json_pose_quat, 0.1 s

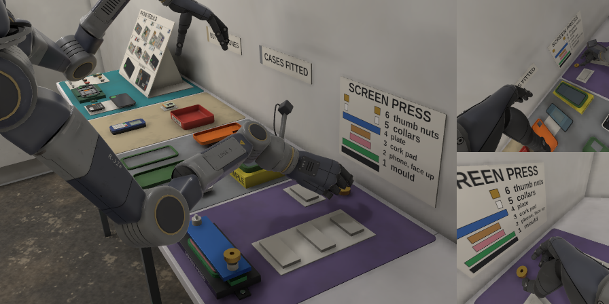R 697 -109 54, 63 31 -71, 45 -90 1, 27, tips 15 18 124, 15 76 125, 7 44 74, -10 40 66, -22 39 59. L 556 252 312, 0 -1 -100, -95 31 0, 96, tips 15 12 123, 21 -106 124, 4 -106 125, -13 -107 122, -28 -104 102. Base. Camera 107 -877 610, 36 82 -44, 89 -44 -9
{"right": {"position": [0.697, -0.109, 0.054], "rotation": [0.084, -0.900, -0.212, -0.372], "gripper": 0.027, "thumb": [0.015, 0.018, 0.124], "index": [0.015, 0.076, 0.125], "middle": [0.007, 0.044, 0.074], "ring": [-0.010, 0.040, 0.066], "little": [-0.022, 0.039, 0.059]}, "left": {"position": [0.556, 0.252, 0.312], "rotation": [0.002, 0.587, -0.810, 0.003], "gripper": 0.096, "thumb": [0.015, 0.012, 0.123], "index": [0.021, -0.106, 0.124], "middle": [0.004, -0.106, 0.125], "ring": [-0.013, -0.107, 0.122], "little": [-0.028, -0.104, 0.102]}, "base": [0.000, 0.000, 0.000]}

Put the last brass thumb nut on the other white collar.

{"right": {"position": [0.709, -0.105, 0.052], "rotation": [0.084, -0.900, -0.206, -0.375], "index": [0.015, 0.075, 0.125], "little": [-0.021, 0.039, 0.059]}, "left": {"rotation": [0.001, 0.586, -0.810, 0.003]}}
